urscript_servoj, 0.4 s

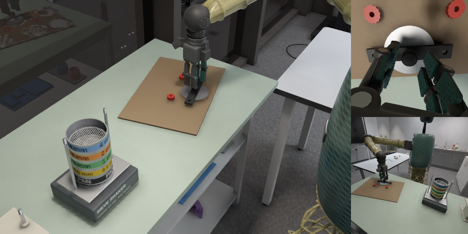R joints 106 63 66 118 92 78 -110, 639 -317 76, -1 0 -100, -29 -96 1, 42. Torso joints 603. Base. Camera 274 795 860, 28 -72 -64, -93 -37 1
servoj([1.8460, 1.0973, 1.1456, 2.0529, 1.6077, 1.3651, -1.9270])
rq_move(159)
set_torso([0.603])
set_base([0.000, 0.000, 0.0000])

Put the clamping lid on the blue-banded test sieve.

servoj([1.8087, 1.0953, 1.1413, 2.0500, 1.5756, 1.3370, -1.9213])
set_torso([0.602])
set_base([0.000, 0.000, -0.0003])
